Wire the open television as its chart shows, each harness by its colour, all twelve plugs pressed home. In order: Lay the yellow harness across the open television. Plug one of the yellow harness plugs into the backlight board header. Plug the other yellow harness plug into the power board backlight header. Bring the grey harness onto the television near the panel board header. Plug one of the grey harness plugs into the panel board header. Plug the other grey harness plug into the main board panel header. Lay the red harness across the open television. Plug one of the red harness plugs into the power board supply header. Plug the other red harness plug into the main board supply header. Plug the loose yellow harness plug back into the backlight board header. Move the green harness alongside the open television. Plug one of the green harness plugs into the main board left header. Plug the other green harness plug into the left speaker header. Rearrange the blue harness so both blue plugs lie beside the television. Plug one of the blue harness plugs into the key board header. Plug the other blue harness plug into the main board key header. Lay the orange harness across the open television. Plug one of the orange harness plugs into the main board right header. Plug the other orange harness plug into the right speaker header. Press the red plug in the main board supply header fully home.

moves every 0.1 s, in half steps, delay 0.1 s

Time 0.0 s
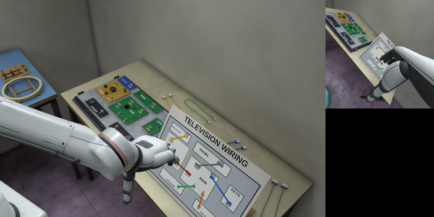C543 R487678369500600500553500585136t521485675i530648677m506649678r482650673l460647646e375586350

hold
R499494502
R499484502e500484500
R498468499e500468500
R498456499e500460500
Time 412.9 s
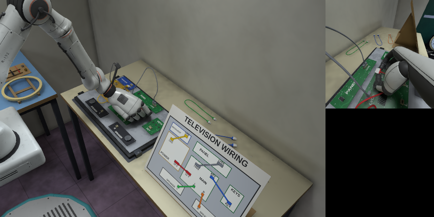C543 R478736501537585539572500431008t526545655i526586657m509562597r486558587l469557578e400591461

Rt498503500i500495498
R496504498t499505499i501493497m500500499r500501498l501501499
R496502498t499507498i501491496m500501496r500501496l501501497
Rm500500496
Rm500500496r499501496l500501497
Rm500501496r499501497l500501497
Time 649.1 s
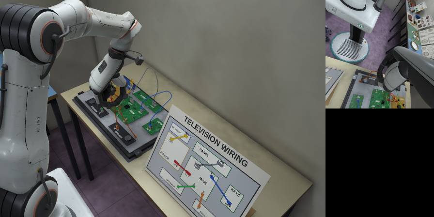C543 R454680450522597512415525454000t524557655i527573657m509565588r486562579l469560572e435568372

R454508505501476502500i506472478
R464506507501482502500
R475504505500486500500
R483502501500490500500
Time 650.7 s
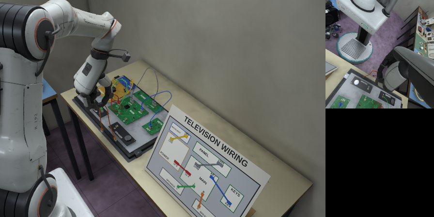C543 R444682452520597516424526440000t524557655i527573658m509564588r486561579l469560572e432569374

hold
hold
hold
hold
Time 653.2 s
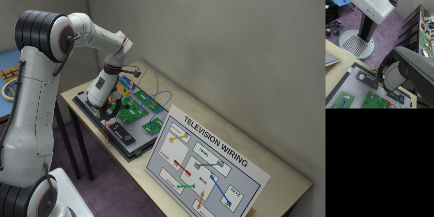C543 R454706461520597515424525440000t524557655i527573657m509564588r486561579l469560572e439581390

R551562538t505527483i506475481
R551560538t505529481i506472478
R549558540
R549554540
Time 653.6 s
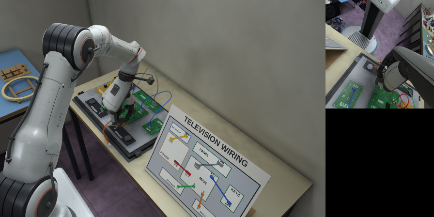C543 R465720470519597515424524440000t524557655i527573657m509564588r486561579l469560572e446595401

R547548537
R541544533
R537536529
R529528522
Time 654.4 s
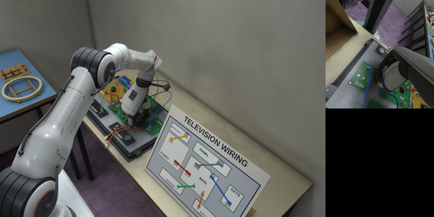C543 R478734480520597516424525440000t524557655i527573657m509564588r486561579l469560572e453614409

Rt503519489i504481487m500501497r500501497l500501498
Rt502515492i503485490
Rt502514492i503486491m499500500r499500500l501500500
Rm500499502l501499501
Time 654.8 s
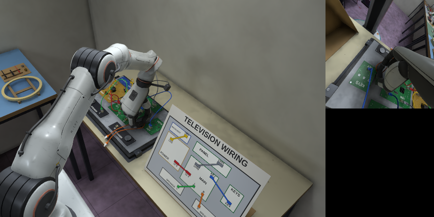C543 R478734480520597516424526440000t524557655i527573658m509565586r486562577l468561570e453614409

Rr500500502l501499502
R500496500m500500502
Rm500500501
R499498498
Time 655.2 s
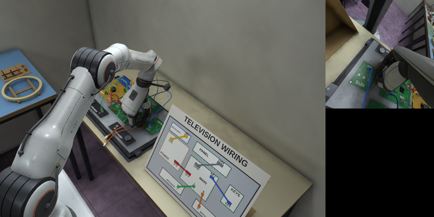C543 R478734480520597516424526440000t524557655i527573658m509564588r486562579l468560572e453614409

hold
hold
hold
R500500497500502500500
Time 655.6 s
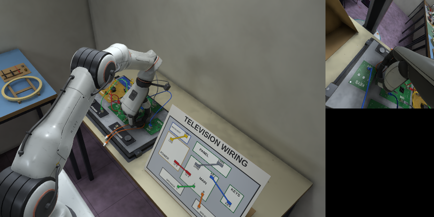C543 R478734480520597516424526440000t524557655i527573658m509564588r486562579l468560572e453614409

R502502499500504500500
R502500499500506500500
R502498499500508500500
R502498499502508499500
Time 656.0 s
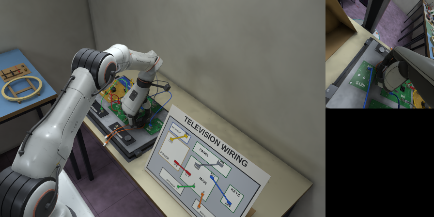C543 R478734480521597515422525443000t524557655i527573658m509564588r486562579l468560572e453614410

R502500499502508499500
R502500499500508500500
R502498499500508500500
R500498500501508502500
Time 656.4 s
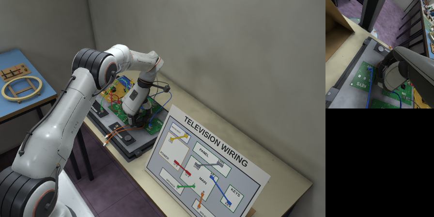C543 R479735481522597514419526448000t524557655i527573658m509564588r486562579l468560572e454615409

R500498500501508502500
R502500499500508500500
R502500499500508500500
R502498499500508500500
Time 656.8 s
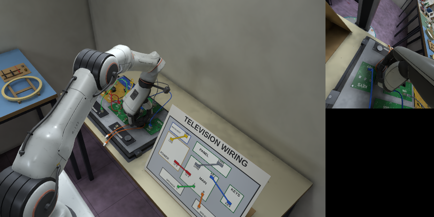C543 R479735481522597512415525453000t524557655i527573658m509564588r486562579l468560572e455615409

R502498499502508499500
R500498500502506499500
R500498497500506500500
R500498497
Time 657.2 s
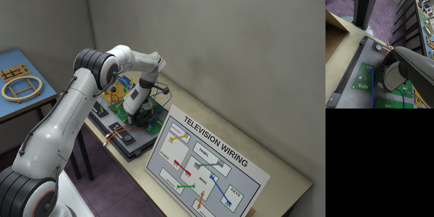C543 R479735481523597511413526458000t524557655i527573658m509564588r486562579l468560572e455615409

hold
hold
Rt502513492i503487491m500499501r500499501l501499501
Rt501506495i501496494m500501504r500497504l501500503
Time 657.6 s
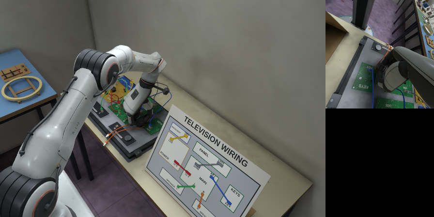C543 R480735481523597511413526458000t524557655i527573658m509564588r486562579l468560572e455615409

Rt501495499i500507498m500498508r500497510l502496507
Rt500490500i498513500m500498510r500498508l501498508
R497490497t500488501i498513501m500499507r500499505l500498505
R493482495500502500500t500493501i499507501m500500503r500500503l500500502
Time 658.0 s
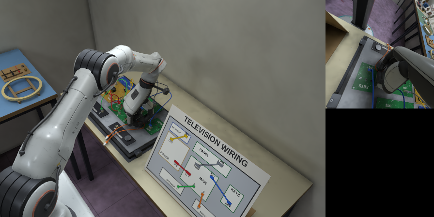C543 R479735481523597511413526458004t524549654i525585657m509562599r486558589l469557580e455614409

R482474491501508502500t500498500m500500503r500500503l500500502
R470470483501516504500m500500503r500500503l501500502
R451472473501530507500m500500503r500500503l501500502
R435478463501542510500m499500503r500499502l501500502
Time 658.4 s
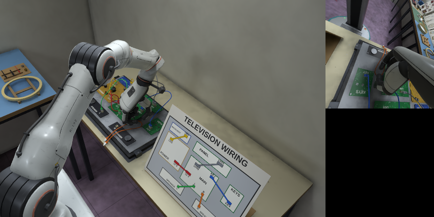C543 R473729478522597509407524471007t524546654i525587657m509562602r486558592l470556582e453605405

R428484459502548512500m499500503r500499502l500499502
R428488459503554513500
R435494461503558516500m500500502
R446498467503560516500
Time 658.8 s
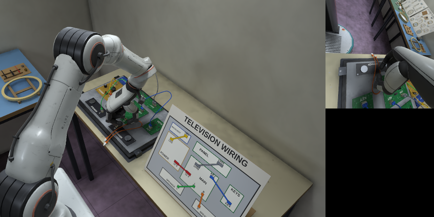C543 R459727470517598504402517505007t524546654i525587657m508562605r486557594l469555584e450594399

R454502471503562516500
R455504472503562516500
R458506472503558516500
R461510473503554513500
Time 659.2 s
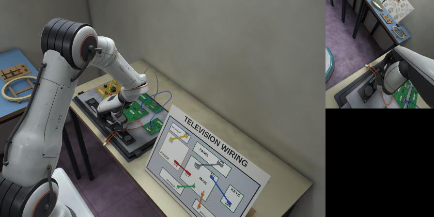C543 R446728463505600500416504554006t524546654i525587657m509562605r486557594l469555584e447583389

R470520473503540510500
R475530477502526506500
R483532483500514503500
R490524488
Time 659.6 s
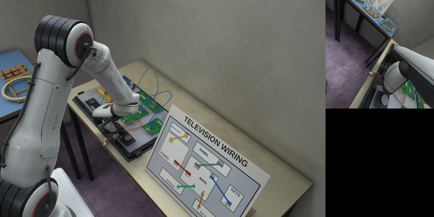C543 R440734459500600500430500571006t524546654i525587657m509562605r486557594l469555584e446582389

R496512493
hold
R499498498
hold
R497500497502500499500
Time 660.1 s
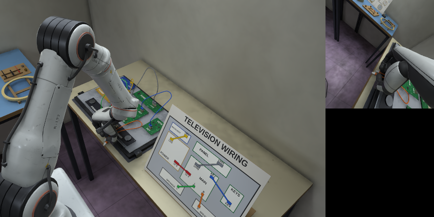C543 R440736458500600500430500571006t524546654i525587657m509562605r486557594l469555584e446583390

R494506490508500494500
R489514483514500488500
R490520482511500491500
R494522487
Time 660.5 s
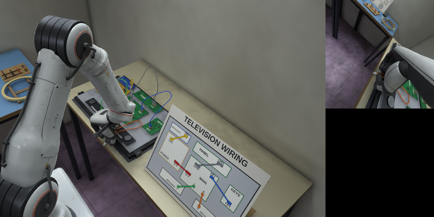C543 R438739457505600506430500571006t524546654i525587657m509562605r486557594l469555584e445582390

R497518490
R499512493
R505506493
R506502492
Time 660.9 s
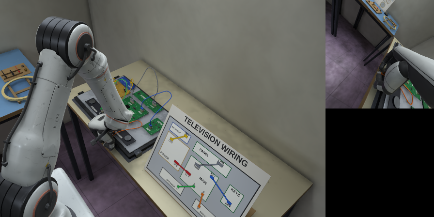C543 R438743455506600507430499571006t524546654i525587657m509562605r486557594l469555584e446584391

R508500491
R509498489
R511498488
R509498489
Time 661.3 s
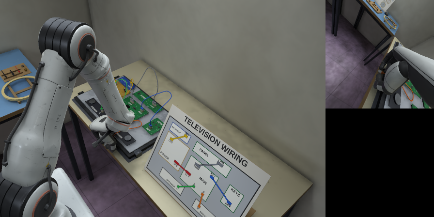C543 R440743453506600507430499571006t524546654i525587657m509562605r486557594l469555584e447584391

R505498493
hold
hold
hold
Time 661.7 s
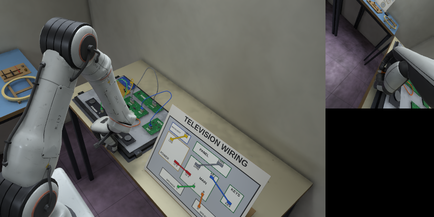C543 R441743453506600507430499571006t524546654i525587657m509562605r486557594l469555584e448584390

hold
R500498500501498502500
R498498504502498506500
R499498508501498507500
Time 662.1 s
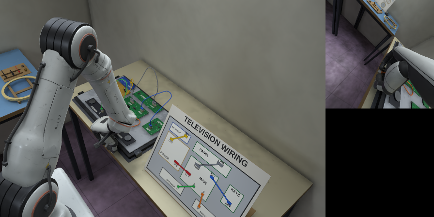C543 R441743453505600507429498571006t524546654i525587657m509562605r486557594l469555584e448585391

R504500507
R504500505
R504500505
R503500503
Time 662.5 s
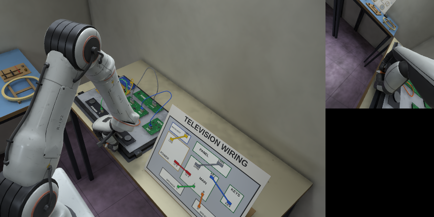C543 R441743455502600507429497570006t524546654i525587657m509562605r486557594l469555584e449586392

R503502500
R502502499
R500498497
hold
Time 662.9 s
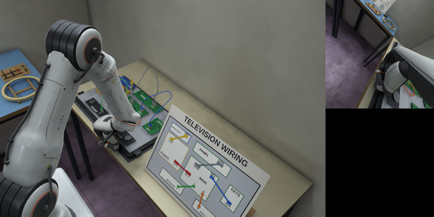C543 R442743455502600507429496570006t524546654i525587656m509562605r486557594l469555584e450586392

hold
hold
hold
Ri499499500
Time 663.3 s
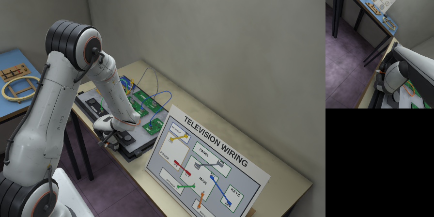C543 R442743455502600507429496570006t524546654i525587657m509562605r486557594l469555584e450586392

hold
R502498496
hold
R503498495502498499500
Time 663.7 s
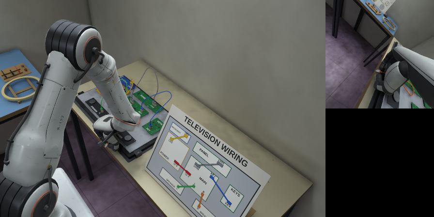C543 R442743455502600507429496570006t524546654i525587657m509562605r486557594l469555584e450586392

R505498493i500499500
R503500495500500500500
hold
R502502499
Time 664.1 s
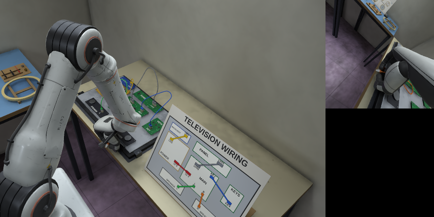C543 R443744454503600508428497570006t524546654i525587657m509562605r486557594l469555584e450586391

R502502499
R500502497
R500502497
hold
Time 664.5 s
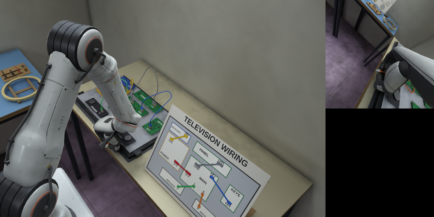C543 R443744454503600508428497570006t524546654i525586657m509562605r486557594l469555584e450587392

R500498497
Ri500501500
hold
hold
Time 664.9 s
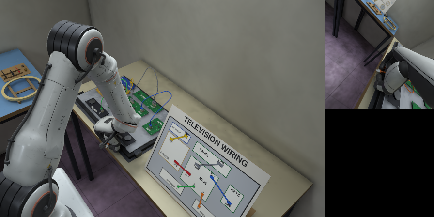C543 R443744454503600508428497570006t524547654i525587657m509562606r486557594l469555584e450587392

hold
hold
R500498500
R498498501501494502500t500505500i500495500
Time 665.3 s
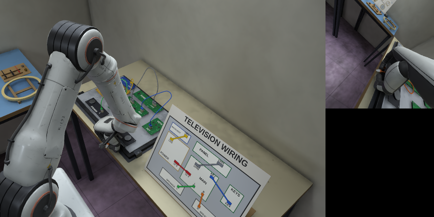C543 R443744454503600508428497570006t524547654i525587657m509562606r486557594l469555584e450587392

R498498501501490502500
R498498501500494500500i500495500
Rt500503500i500495500
R497498500i501495500
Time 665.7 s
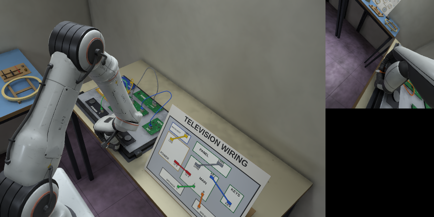C543 R442744455502600508425496566000t524551655i526582657m509562605r486557594l469555584e451587392

Rt500498500i500499500
Rt501501499i501498498m500500499r500500499
Rt501504498i501495497m500500496r500500496l501501497
Rt501507496i501493496m500499495l501501496
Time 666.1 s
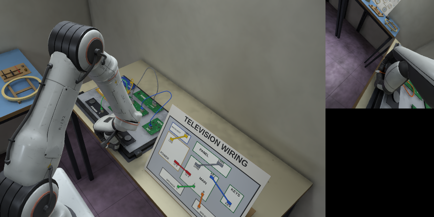C543 R442744455502600508425496566000t525551654i526580656m509562604r486557593l470556584e451587392

Rt501506497m500500495r500500496
R500496497t501507497m500500495r500500496l501501496
R499492498i501494498m500500496r500500496
R500484500m500500496r500501496l501501497
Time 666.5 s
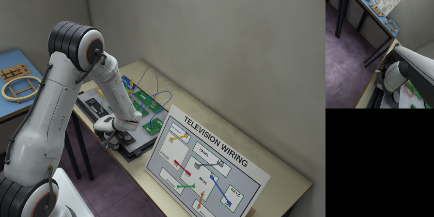C543 R442744455502600508425496566000t525552654i526579656m509561597r486557587l470557578e450587392

R500474503505502496500m500500496r500501496l500501497
R502464509511504491500t500506498m500500496r500501496l500501497
R506460516515506484500m500500496r499501496l500501497
R508460522520508480500
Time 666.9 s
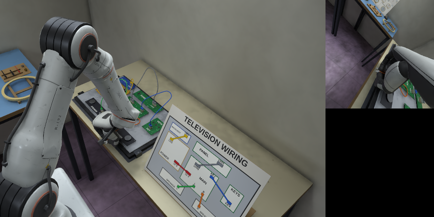C543 R443738457507599513427496568000t524552654i526579657m509561593r486558583l470558575e448583389

R511462522522510476500m500501497r499502498l500501498
R511466519522510476500
R511470519522510476500m500502498r500502498
R512474521522510476500
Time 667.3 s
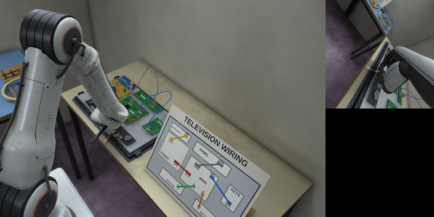C543 R446729464527592529432497573000t524552654i526579657m509563589r486560580l469559573e440575383

R514480522520508478500
R515486524520508478500
R517492530522510476500
R521496534522510476500
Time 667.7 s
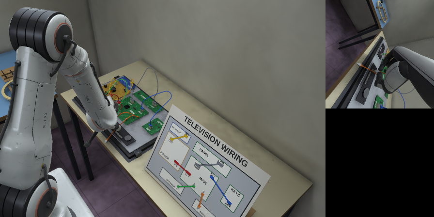C543 R450725471543581540437496577000t524552654i526579657m509564589r486560580l469559572e437576384

R525498539524510472500
R526498541527512470500
R528500542527512470500
R526504541525512471500
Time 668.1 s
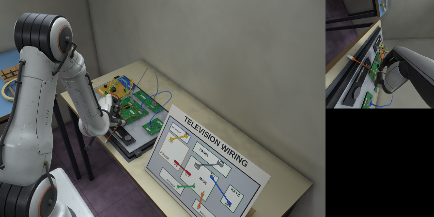C543 R456724479560565547442494581000t524552654i526579657m509564589r486560580l469559572e434581391

R521510534520510478500
R515514527513506484500
R509514516
R503512510503500497500
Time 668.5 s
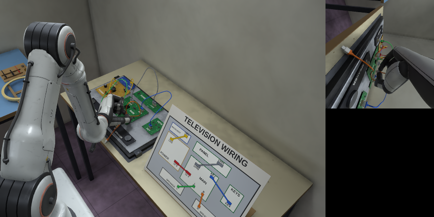C543 R461727487571550550447493584000t524552654i526579657m509564589r486560580l469559572e432592402

hold
R498500501
hold
hold
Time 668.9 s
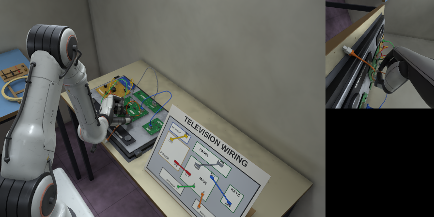C543 R461727488571549550446492584000t524552654i526579657m509564589r486560580l469559572e432594403

R500498497
hold
hold
hold
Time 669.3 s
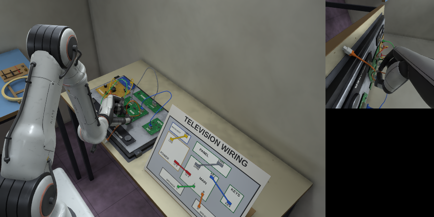C543 R462727488571549550446492584000t524552654i526579657m509564589r486560580l469559572e432594403

hold
hold
hold
hold
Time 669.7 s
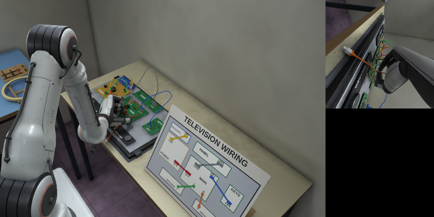C543 R462727488571549550446492584000t524552654i526579657m509564589r486560580l469559572e432594403

hold
hold
hold
hold
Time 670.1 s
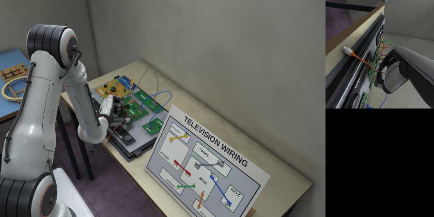C543 R462727488571549550446492584000t524552654i526579657m509564589r486560580l469559572e432594403

hold
hold
hold
hold
